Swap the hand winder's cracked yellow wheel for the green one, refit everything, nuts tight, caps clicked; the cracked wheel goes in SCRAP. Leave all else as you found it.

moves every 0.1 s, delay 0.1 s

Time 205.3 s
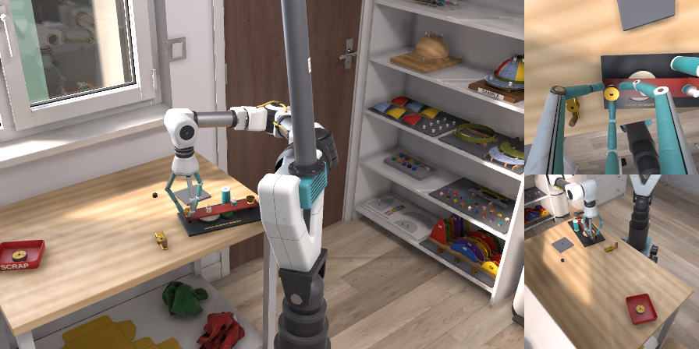C530 R441762645501600498600499495033t500478699i520511699m480513699e514702693

R500498499499426502500t500499500i501501500m499500500
R500499499500426502500
R500499498500425502500
R500499498500425501500
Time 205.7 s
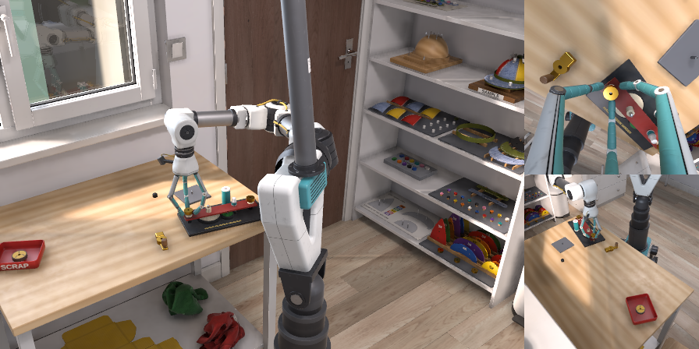C530 R441762645501600498566501575035t500476699i521512699m479512699e515700693

R500498498500425501500
R500498498500426501500e502495501
R501498498499426501500
R501499498499426501500
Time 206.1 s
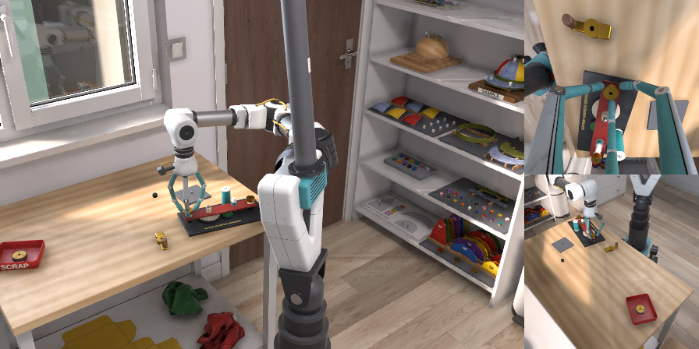C530 R441762645501600498482502598035t500476699i521512699m479513699e514699693

R501499498500426501500
R500499499500426501500
R500498498500425501500
R500498498500429501500
